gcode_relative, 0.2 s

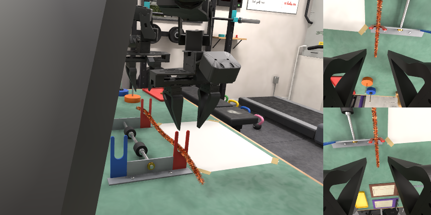R 410 -126 118, 4 -2 -100, 98 -22 4, 40. L 477 190 115, 2 6 -100, -98 18 -1, 40. Camera 102 -499 291, 52 80 -29, 85 -53 6

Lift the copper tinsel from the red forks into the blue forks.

T1 G91 G1 X0.2 Y0.1 Z-2.4 A0.1 B-0.1 C-0.1 S40.0
T2 G91 G1 X1.8 Y-1.1 Z-1.2 A-0.3 B-0.4 C0.1 S40.1
